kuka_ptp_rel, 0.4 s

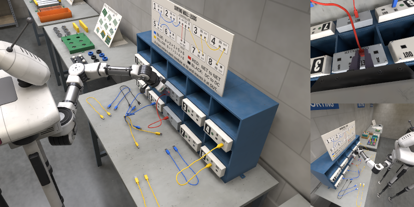R joints -62 107 82 103 -82 -67 -47, 851 66 271, 61 0 -79, 1 100 0, 14. Torso joints 600. Base. Camera 175 -976 1173, 39 68 -62, 87 -50 0

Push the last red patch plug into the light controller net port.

PTP_REL {A1 0.04, A2 -0.13, A3 0.01, A4 -0.09, A5 0.42, A6 0.32, A7 -0.10}
GRIP(27.7)
SET_base({forward -0.4, left 0.0, turn_left 0.02})
